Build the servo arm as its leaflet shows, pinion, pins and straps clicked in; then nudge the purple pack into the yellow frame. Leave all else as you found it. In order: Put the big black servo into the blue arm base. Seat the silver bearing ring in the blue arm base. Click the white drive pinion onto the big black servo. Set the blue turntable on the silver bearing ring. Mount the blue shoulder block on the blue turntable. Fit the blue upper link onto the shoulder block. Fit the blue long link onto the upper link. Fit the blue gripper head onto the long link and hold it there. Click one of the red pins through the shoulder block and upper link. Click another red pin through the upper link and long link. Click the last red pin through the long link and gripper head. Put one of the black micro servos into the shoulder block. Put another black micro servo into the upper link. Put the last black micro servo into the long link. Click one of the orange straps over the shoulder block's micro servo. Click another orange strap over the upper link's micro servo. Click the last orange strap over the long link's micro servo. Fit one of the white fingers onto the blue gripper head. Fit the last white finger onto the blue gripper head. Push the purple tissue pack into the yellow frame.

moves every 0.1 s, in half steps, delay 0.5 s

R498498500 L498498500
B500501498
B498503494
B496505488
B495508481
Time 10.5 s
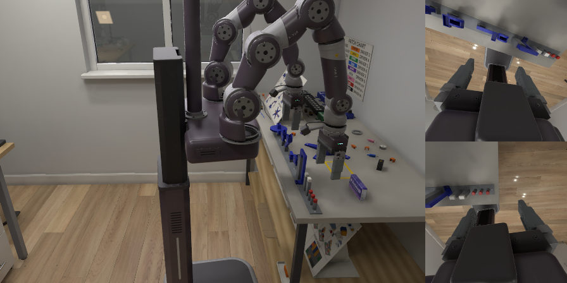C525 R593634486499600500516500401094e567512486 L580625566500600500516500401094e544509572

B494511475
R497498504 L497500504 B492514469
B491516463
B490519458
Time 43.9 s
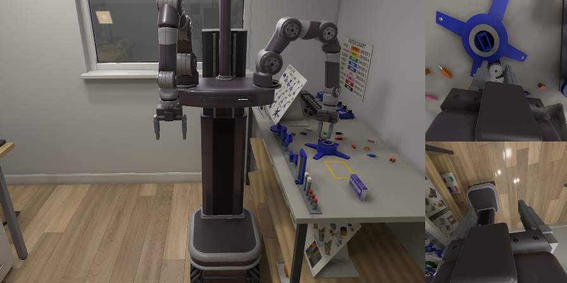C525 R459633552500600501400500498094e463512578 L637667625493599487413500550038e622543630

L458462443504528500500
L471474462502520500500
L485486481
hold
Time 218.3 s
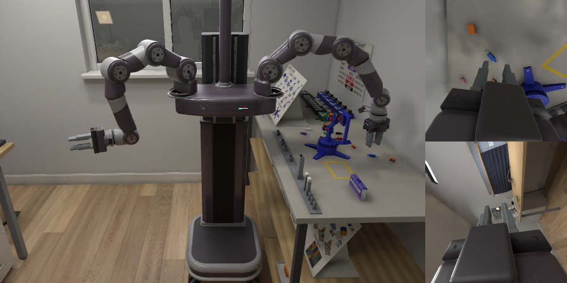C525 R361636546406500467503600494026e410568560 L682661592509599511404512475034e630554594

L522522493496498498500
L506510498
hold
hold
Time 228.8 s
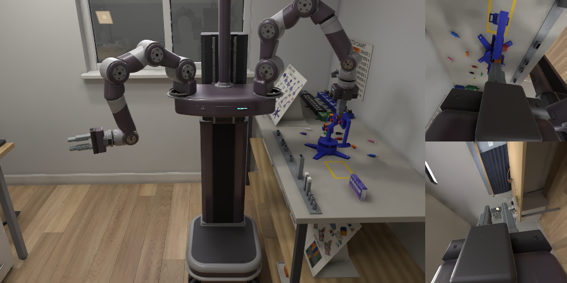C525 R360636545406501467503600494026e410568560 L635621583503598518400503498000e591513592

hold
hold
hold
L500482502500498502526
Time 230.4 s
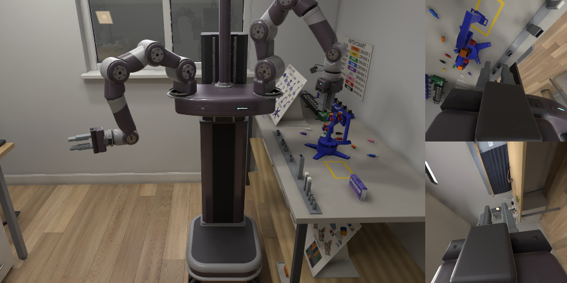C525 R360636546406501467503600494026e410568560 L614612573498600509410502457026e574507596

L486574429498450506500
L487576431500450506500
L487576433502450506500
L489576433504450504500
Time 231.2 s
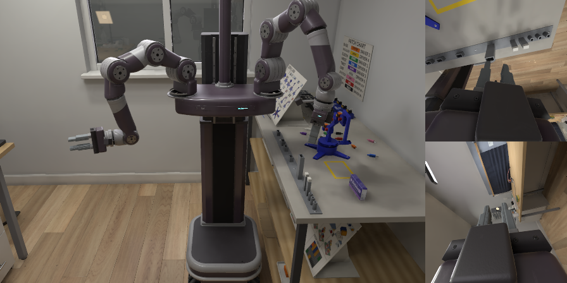C525 R360636545406501467503600494026e410568560 L596634539485599501465496406026e583520571

hold
hold
hold
hold
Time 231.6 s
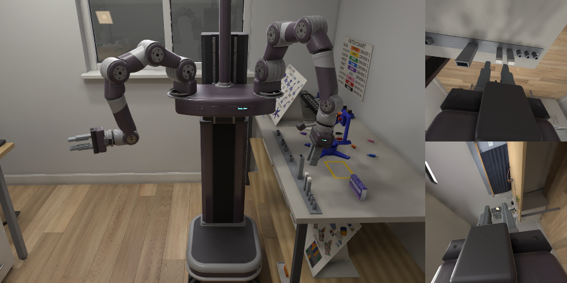C525 R360636545406501466503600494026e410568560 L594650526482598501498501400026e588533557

hold
L502500502
L502500502
hold
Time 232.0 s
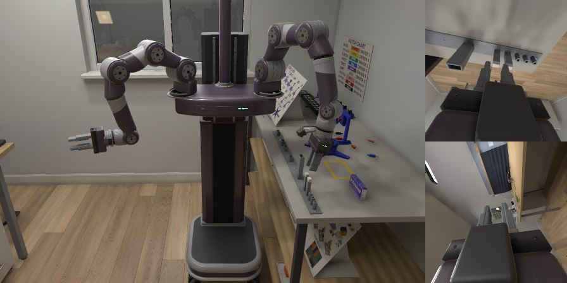C525 R360636546406501467503600494026e410568560 L594654525482598499503500400026e588536555

hold
L498516500
L494532500
L492534500
L494528502
L498514504
hold
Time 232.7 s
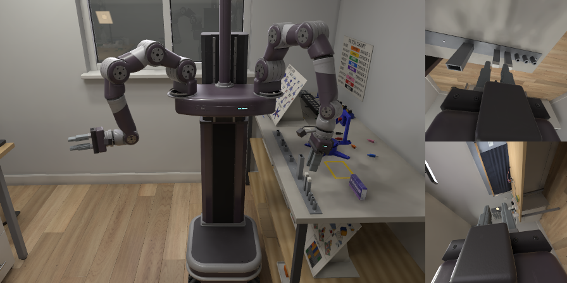C525 R360636545406501467503600494026e410568560 L594654525483598499503500400026e588536555

L502498502498500500500
hold
hold
L500500502500500500474
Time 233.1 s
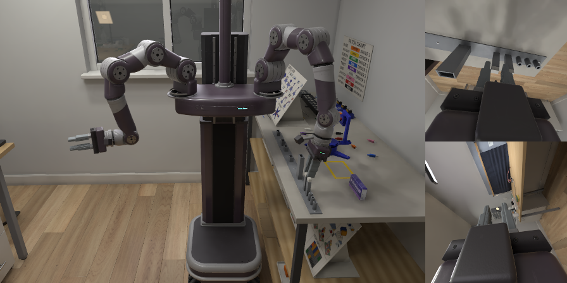C525 R360636545406501467503600494026e410568560 L592661525482598500503500400026e589541552

hold
hold
hold
hold
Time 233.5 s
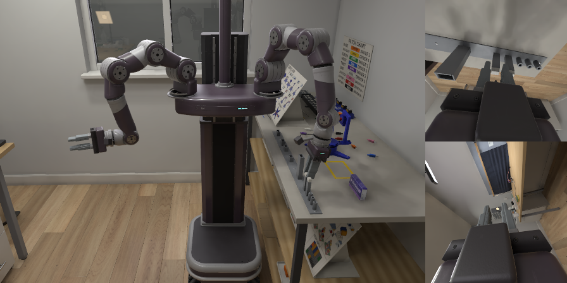C525 R360636545406501467503600494026e410568560 L592661525483598499503499400026e589542552

hold
L500478502
L502460502
L502452502
L502448502
L504438500
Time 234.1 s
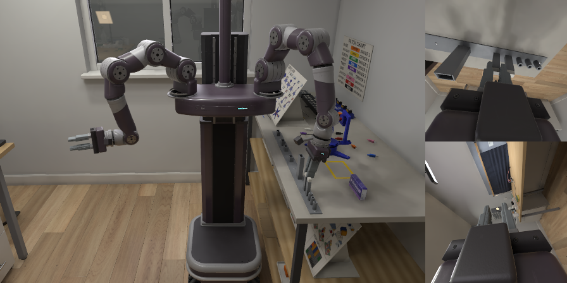C525 R360636545406501467503600494026e410568560 L592661525483598499503499400017e589542552

L512430501
L548444500500502502500
L584464502502504502500
L604480505
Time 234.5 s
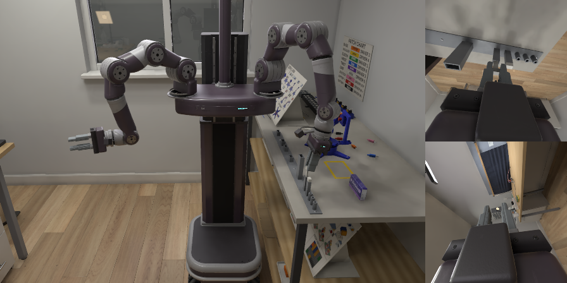C525 R360636546406501467503600494026e410568560 L592653525483598498503499400017e588536555

L610486511
L607484523504502498500
L600478537
L594474551504500496500
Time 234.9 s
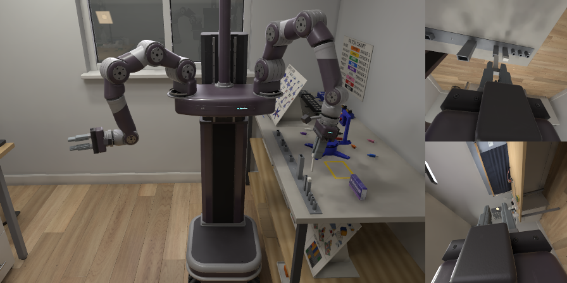C525 R360636546406501467503600494026e410568560 L602639525482598499501499400017e590528561

L585470564506500496500
L572468578508500496500
L562470587508500498500
L547472594508500498500
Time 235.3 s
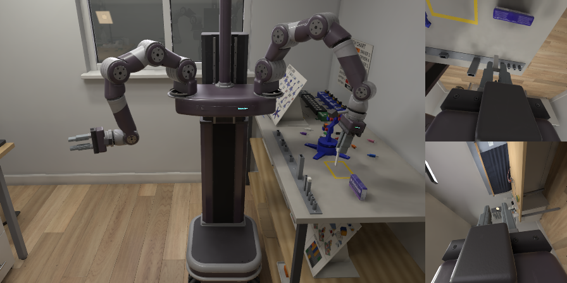C525 R361636545406500467503600494026e410568560 L625635530481598501500501400017e601530565

L531474596510498499500
L510486581508498498500
L495500558506500498500
L493504530
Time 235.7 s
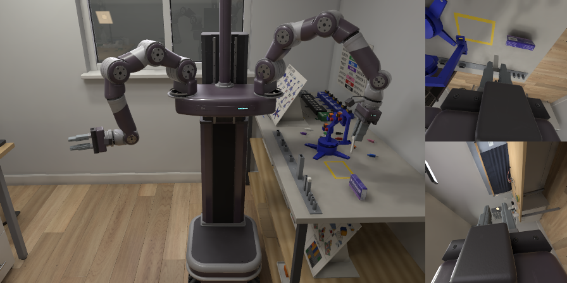C525 R361636545406500467503600494026e410568560 L640629543483598504500504400017e606528571

hold
L500500502
hold
hold
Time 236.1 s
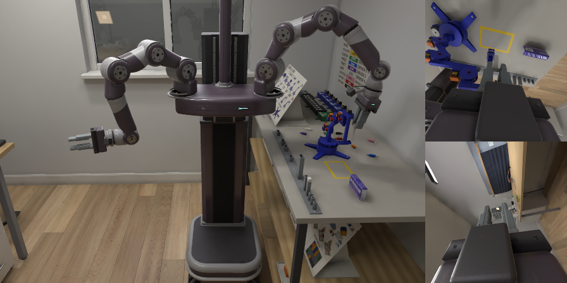C525 R361636546406500467503600494026e410568560 L645626561484598509502509400017e608524580

hold
hold
hold
hold
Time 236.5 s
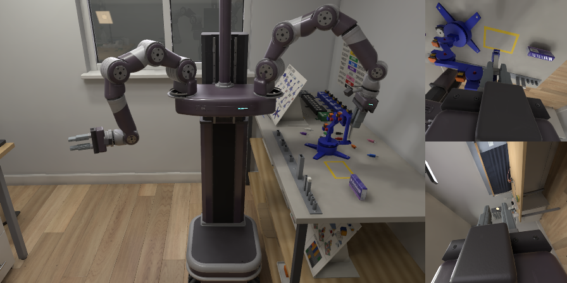C525 R361636545406500467503600494026e410568560 L644626564484598510501511401017e607524582

L500508502500498498500
L500518504500498496500
L500526506
L502530506
L502542506
L504550508
L504550508
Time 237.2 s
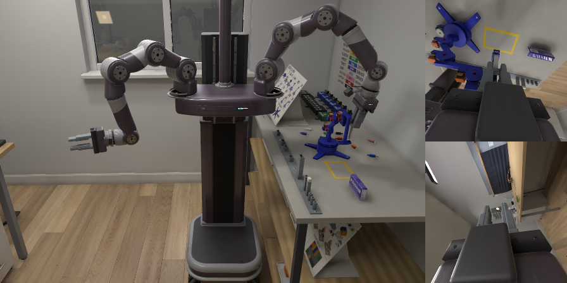C525 R361636545406500467503600494026e410568560 L644628564485598510502511401017e608525581

L502544506
L500524504
hold
L500498502
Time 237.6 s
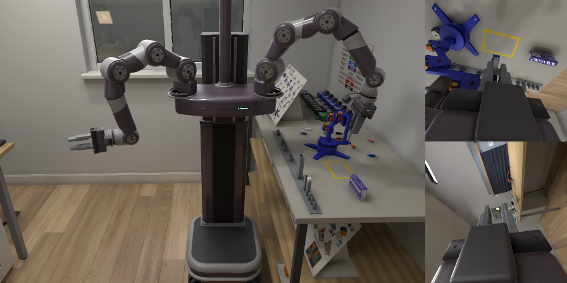C525 R360636546406501467503600494026e410568560 L644636565485598511502511401017e612530580

hold
L500498502500500500510
L500498502500500500508
hold
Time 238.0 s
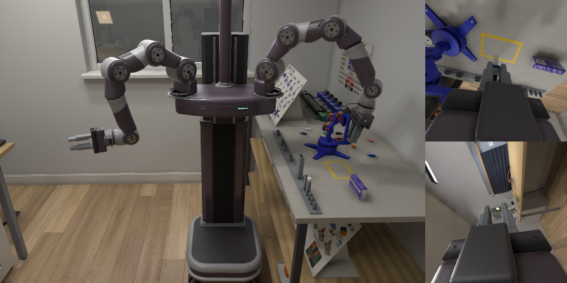C525 R361636545406500467503600494026e410568560 L645644566486598511502511401017e614533579

hold
hold
hold
L502482498
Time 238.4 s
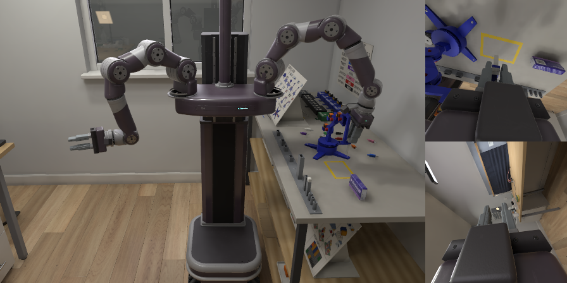C525 R361636545406500467503600494026e410568560 L645644566486598511503511401026e614533579

L506462496
L506448496
L506448490502500498500
L508468464510500493500
L503496438517500487500
L482514427517500483500
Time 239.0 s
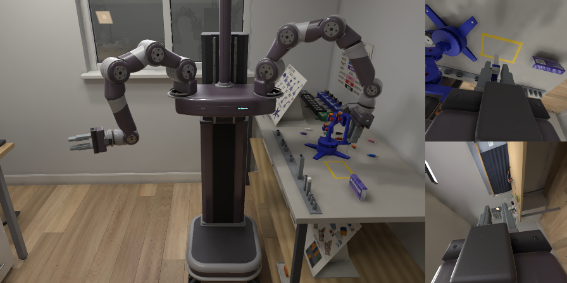C525 R361636545406500467503600494026e410568560 L645641565486598510503511401025e612531580

L458522428513500481500
L441522433509500480500
L435520435505502478500
L435520437501504478500
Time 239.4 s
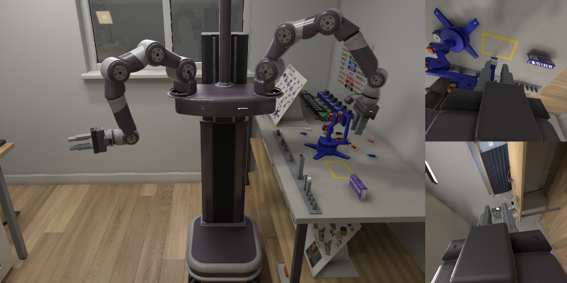C525 R360636546406500467503600494026e410568560 L647633560490598515503516401025e609529575

L433520439499504478500
L429520440495504480500
L425520446491504482500
L420518456489504481500e439504475
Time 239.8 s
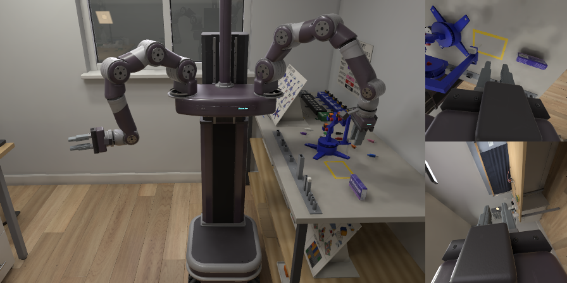C525 R361636545406501467503600494026e410568560 L637637543505597526506525403025e600532562

L416518462487504483500e437502479
L412518468483506487500
L409518475483508489500
L409518477482506491500
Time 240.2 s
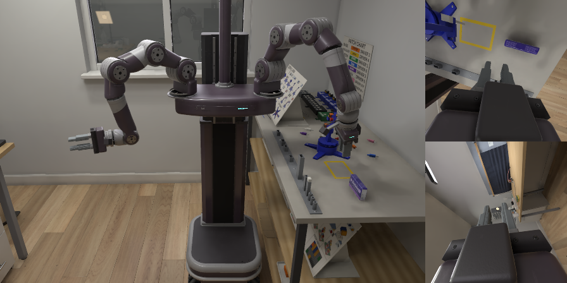C525 R360636545406501467503600494026e410568560 L621642529522595524508523403025e586534553

L415520480482506495500
L441526485486506499500
L470530495492502502500
L490520500496500502500
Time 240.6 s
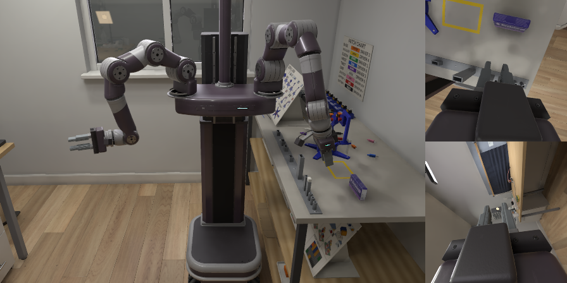C525 R360636545406501467503600494026e410568560 L602646521535593513506512401025e572535550

L500508502
hold
hold
hold
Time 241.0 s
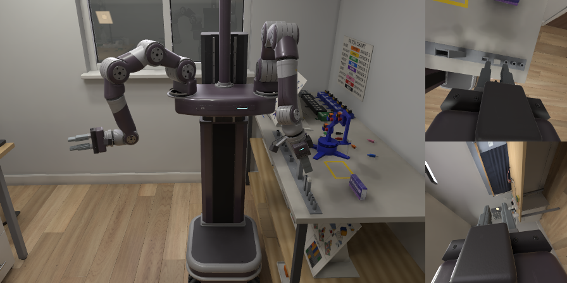C525 R360636545406501467503600494026e410568560 L586652517539592502502501400025e562539550

hold
hold
L504498502
hold
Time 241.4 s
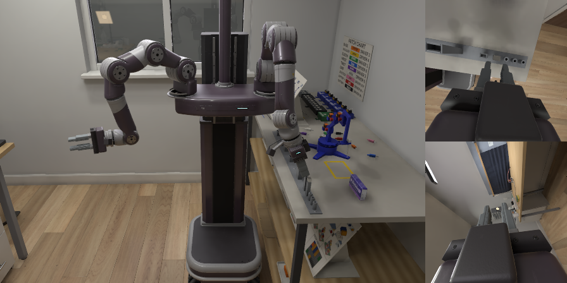C525 R360636545406501467503600494026e410568560 L585654516539592501502500400025e562540550

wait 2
L510516500
L516532501
L518534501
L514528501498500500500
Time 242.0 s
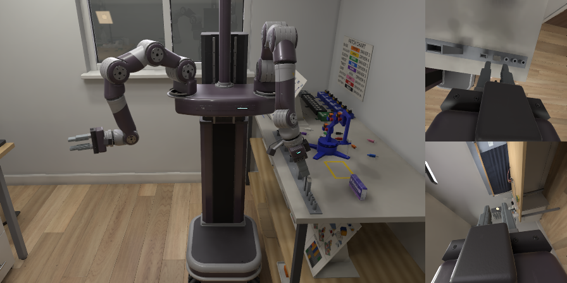C525 R360636545406501467503600494026e410568560 L585653516539592501502500400025e562540550

L508516502
hold
hold
hold
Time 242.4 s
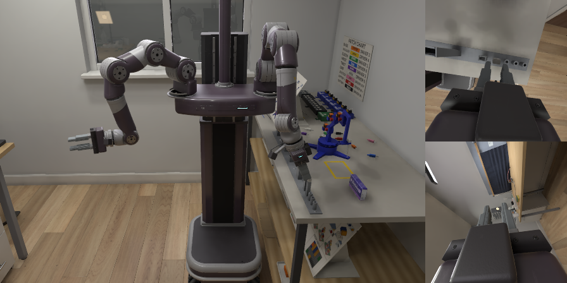C525 R360636545406501467503600494026e410568560 L587658516539592501503500400025e563543548

L502498502500500500475
hold
hold
hold
